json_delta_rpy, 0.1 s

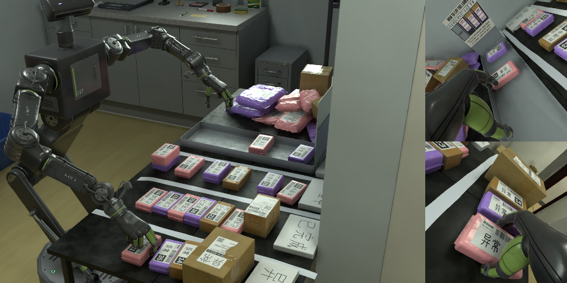R 590 -395 18, 8 1 -100, 100 0 8, 66, tips 15 5 125, 24 86 125, 7 86 125, -10 43 56, -22 42 51. L 462 408 181, 8 1 -100, -100 -2 -8, 84, tips 15 3 124, 24 -96 125, 6 -96 125, -10 -40 66, -22 -39 59. Base. Camera 1416 -1481 1073, -41 79 -45, 89 45 -2

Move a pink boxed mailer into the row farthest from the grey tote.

{"right": {"position": {"x": -0.4, "y": -0.8, "z": 1.4}, "grip": 0.53, "thumb": {"thumb_x": -0.9, "thumb_y": -7.7, "thumb_z": 2.0}, "index": {"index_x": 0.3, "index_y": 4.5, "index_z": 0.8}, "middle": {"middle_x": 0.1, "middle_y": 4.6, "middle_z": 1.1}}, "left": {"position": {"x": 7.6, "y": -11.0, "z": -2.8}}}
